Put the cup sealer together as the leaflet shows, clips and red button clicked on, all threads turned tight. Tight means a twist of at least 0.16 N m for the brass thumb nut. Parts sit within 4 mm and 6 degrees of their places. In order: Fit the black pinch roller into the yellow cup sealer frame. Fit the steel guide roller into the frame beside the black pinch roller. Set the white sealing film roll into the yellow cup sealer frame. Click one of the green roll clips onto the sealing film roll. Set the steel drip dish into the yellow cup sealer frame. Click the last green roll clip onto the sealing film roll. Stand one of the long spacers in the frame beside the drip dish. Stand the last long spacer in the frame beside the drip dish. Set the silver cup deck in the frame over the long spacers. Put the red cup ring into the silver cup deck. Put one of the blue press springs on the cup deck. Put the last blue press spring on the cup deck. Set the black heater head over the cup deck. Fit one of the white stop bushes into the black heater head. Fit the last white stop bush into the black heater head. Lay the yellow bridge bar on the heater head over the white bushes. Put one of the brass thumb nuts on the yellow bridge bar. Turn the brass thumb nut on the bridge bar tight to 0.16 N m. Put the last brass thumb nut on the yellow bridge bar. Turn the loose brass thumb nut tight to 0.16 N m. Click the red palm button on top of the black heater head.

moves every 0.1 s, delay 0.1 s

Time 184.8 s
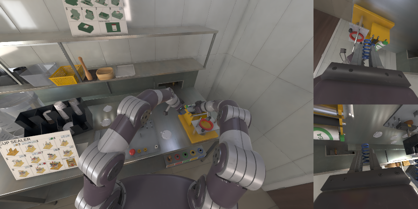C544 R567651398451567556425500434023e570578310 L549640374557580519462505592023e482567309

R549478519501508500500 L551506494508510488500
R530486511501505500500 L535503494505506491500
R509494503 L516500496503503495500
R499497499
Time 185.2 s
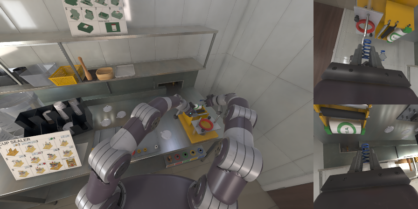C544 R585643405456566560419499441023e577581313 L568643372571568518475500597023e488576310

L498498498
hold
hold
hold
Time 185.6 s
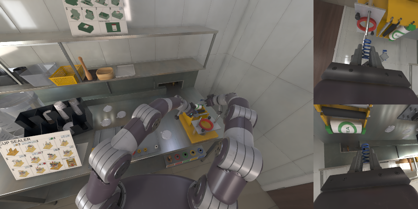C544 R586643405456566561419500442023e578581313 L570643372572567518476500597023e490577310

hold
hold
hold
R497498498
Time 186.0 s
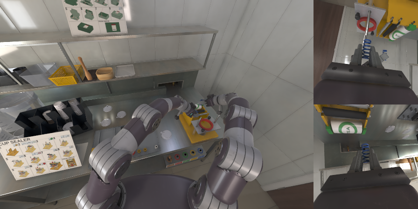C544 R586643405456566561419500442023e578581313 L570643372572567518476500597023e489577310

R496498499 L498498499
R497498499
hold
hold
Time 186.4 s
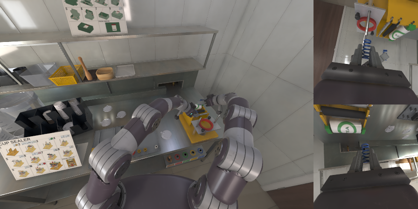C544 R585643405456566561419500442023e578581313 L570643372572567518476500597023e489577310

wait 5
L499499498
hold
hold
L499499499
hold
L502500499
L516503503499500500500
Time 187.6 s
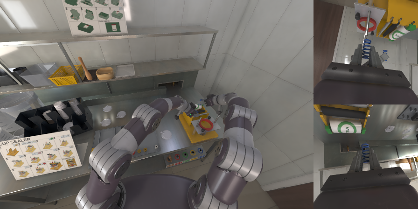C544 R585643405456566561419500442023e578581313 L570643372572567518476500597023e489577310

L531507506499500501500
L534509506499500501500
L528507506
L515506503500500499500
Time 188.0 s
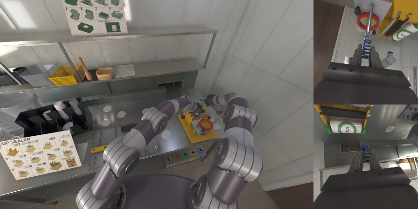C544 R585643405457566561419500442023e578581313 L580646374571568517476501597023e497585314

L505506500
L500506498
L499507498
L499505498
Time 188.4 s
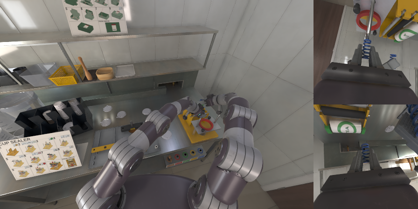C544 R585642405456566561419500442023e578580313 L585650375572568517476501597023e500591315

hold
hold
hold
hold
L498503499
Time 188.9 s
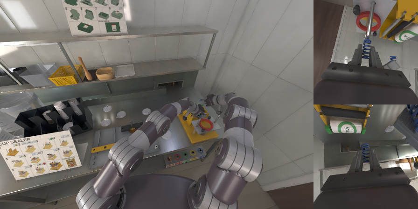C544 R585643405456566561419500442023e577581313 L585651375572568516476501597023e499592315

L499508499
L499510499
L499509499
L498505498
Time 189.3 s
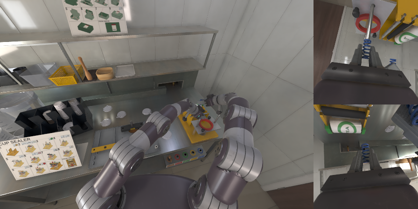C544 R585643405456566561419500442023e578581313 L585654376572568516477501597023e500594316

hold
hold
L499515499
L499531499
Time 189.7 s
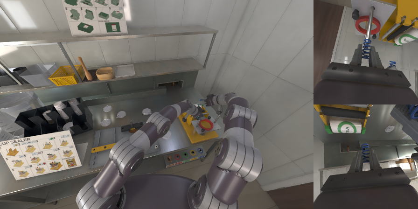C544 R585643405456566561419500442023e578581313 L585656375572568516476501597023e500595316

L499538499
L499536499
L499535499
L499532499
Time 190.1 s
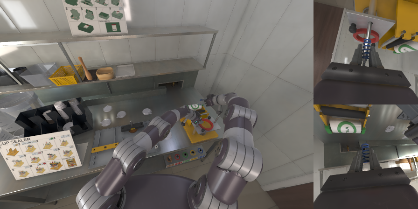C544 R585643405456566561419500442023e578581313 L585670376572568516477501597023e501605317

L499522499
L499513499
L499505499
hold
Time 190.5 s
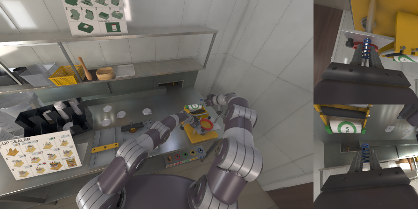C544 R585643405456566561419500442023e578581313 L585681376572568516477501597023e502614318

hold
L499500499500500500513
hold
hold
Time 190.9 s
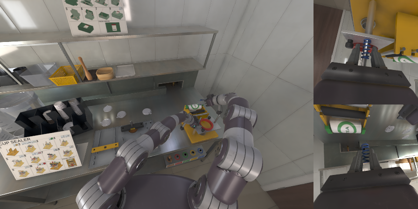C544 R585643405456566561419500442023e578581313 L585682376572568517477501597036e502615318

hold
R508498490500503500500 L492492496
R526499476500508500500 L481482494
R540499465500511500500 L468474492499499501500
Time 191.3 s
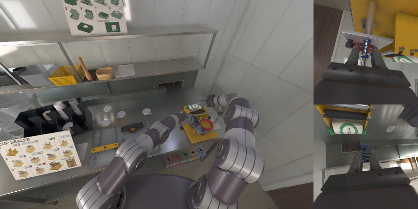C544 R588643402458566562417500445023e578580311 L583680375572568517476501597036e501613317

R544499461500512500500 L456472491497498503500
R544499461499512500500 L447477492494496506500
R544500463499512499500 L439486494491494509500
R545501464499512499500 L435492495490492510500
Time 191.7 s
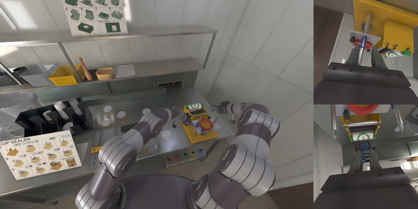C544 R607643387470566569408499460023e583575302 L564670373567572516472505596036e492594315

R546500463499513500500 L434493493490491511500
R537500469499511500500 L434492490490491510500
R521499481500506500500 L434492488490491510500
R507499492 L434492487491491510500
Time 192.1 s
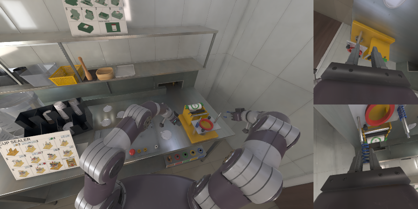C544 R625643373481567572403499475023e587573293 L537667370555583513458513590036e480579313

R501499498 L436492485491490510500
L437492483491490509500
L437491480492490509500
L438490477492489510500
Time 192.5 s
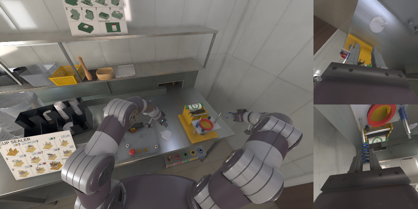C544 R626644372481567572403499476023e589574292 L510664364542590510444517581036e469568308

L438490474492488510500
L439490472493488510500
R498498499500501499500 L441490470493488510500
L442490468493488510500
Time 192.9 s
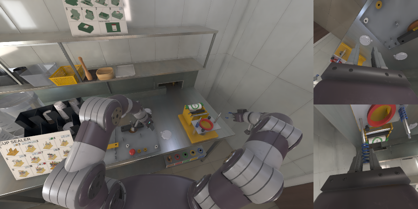C544 R626644373481567572403499476023e589574292 L485659353529596507429516568036e460558300

R499499499500500500500 L442489466493487510500
L444489464494487510500
L445489462495486511500
L447489461495486511500
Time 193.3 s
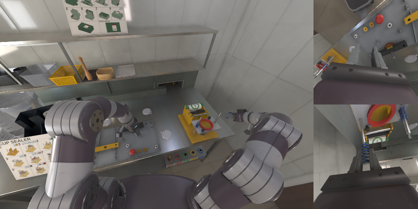C544 R626644373482567572403499476023e589574292 L462655339515599503415511552036e453550289

L447488458496485512500
L458490466497488510500
L479495482498494506500
hold
